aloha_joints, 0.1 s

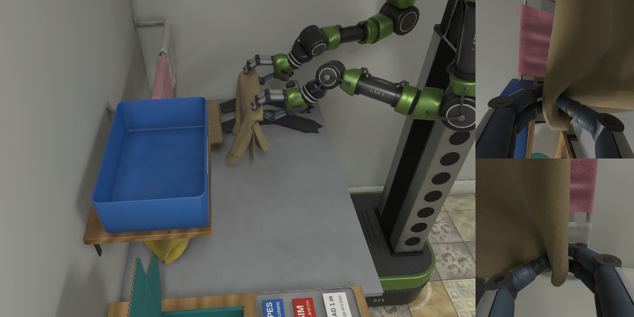R joints -23 -19 114 -20 -60 26, 528 -121 280, 98 0 -17, 17 7 98, 3, tips 0 -8 141, 12 12 146, -12 13 145. L joints -31 -18 114 -20 -60 37, 515 82 281, 98 0 -17, -17 -7 -98, 2, tips 0 8 141, 12 -11 145, -12 -11 146. Torso joints 758. Base. Camera 591 1063 1001, -1 -73 -68, -100 4 -3
[-0.537, -0.317, 1.992, -0.341, -1.055, 0.649, 0.02, 0.000, 0.008, 0.141, 0.012, -0.011, 0.145, -0.012, -0.011, 0.146, -0.409, -0.325, 1.995, -0.350, -1.055, 0.449, 0.03, 0.000, -0.008, 0.141, 0.012, 0.012, 0.146, -0.012, 0.013, 0.145, 0.758, 0.000, 0.000, 0.000]

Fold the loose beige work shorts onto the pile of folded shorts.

[-0.537, -0.318, 1.993, -0.341, -1.053, 0.649, 0.00, 0.000, -0.007, 0.134, 0.012, 0.003, 0.139, -0.012, 0.004, 0.139, -0.408, -0.325, 1.995, -0.351, -1.054, 0.450, 0.00, 0.000, 0.006, 0.134, 0.012, -0.004, 0.138, -0.012, -0.002, 0.139, 0.758, 0.000, 0.000, 0.000]
